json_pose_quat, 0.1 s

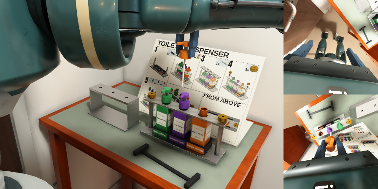R 418 -342 1068, 1 1 -100, 65 76 2, 32. L 279 73 1137, 0 0 -100, 0 -100 0, 110. Base. Camera -291 -303 1257, 90 10 -42, 12 -99 1
{"right": {"position": [0.418, -0.342, 1.068], "rotation": [0.004, 0.348, 0.938, 0.008], "gripper": 0.032}, "left": {"position": [0.279, 0.073, 1.137], "rotation": [0.001, 1.000, 0.000, 0.000], "gripper": 0.110}, "base": [0.000, 0.000, 0.000]}

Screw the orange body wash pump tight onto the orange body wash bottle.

{"right": {"position": [0.404, -0.370, 1.066], "rotation": [0.004, 0.197, 0.980, 0.002], "gripper": 0.026}, "left": {"position": [0.279, 0.074, 1.137]}}
